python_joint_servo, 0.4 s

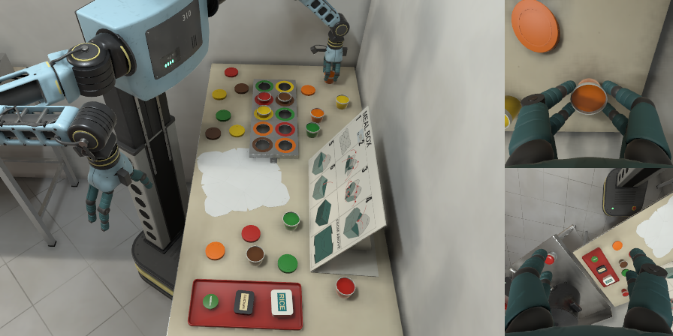R joints 85 114 -72 139 101 -97 -64, 269 -392 373, 0 0 -100, 0 100 0, 112, tips 19 -66 131, 19 66 131, -19 66 131, -19 -66 131. L joints 42 75 -98 45 127 -45 -103, 280 669 35, 0 0 -100, -52 85 0, 36, tips 19 26 131, 19 -26 131, -19 -27 131, -19 27 131. Torso joints 896. Base. Camera 809 -693 1134, -36 54 -76, 83 56 0
right.servo_j([1.482, 1.989, -1.260, 2.420, 1.766, -1.695, -1.122])
right.gripper.move(0.112)
right.move_thumb(0.019, -0.066, 0.131)
right.move_index(0.019, 0.066, 0.131)
right.move_middle(-0.019, 0.066, 0.131)
right.move_ring(-0.019, -0.066, 0.131)
left.servo_j([0.730, 1.307, -1.703, 0.788, 2.221, -0.789, -1.800])
left.gripper.move(0.036)
left.move_thumb(0.019, 0.026, 0.131)
left.move_index(0.019, -0.026, 0.131)
left.move_middle(-0.019, -0.027, 0.131)
left.move_ring(-0.019, 0.027, 0.131)
torso.move(0.896)
base.move(0.000, 0.000, 0.000)

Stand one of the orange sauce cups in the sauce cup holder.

right.servo_j([1.482, 1.991, -1.261, 2.420, 1.766, -1.694, -1.124])
left.servo_j([0.821, 1.469, -1.695, 1.023, 2.059, -0.813, -1.659])
left.gripper.move(0.018)
left.move_thumb(0.019, 0.019, 0.129)
left.move_index(0.019, -0.019, 0.129)
left.move_middle(-0.019, -0.019, 0.129)
left.move_ring(-0.019, 0.017, 0.129)
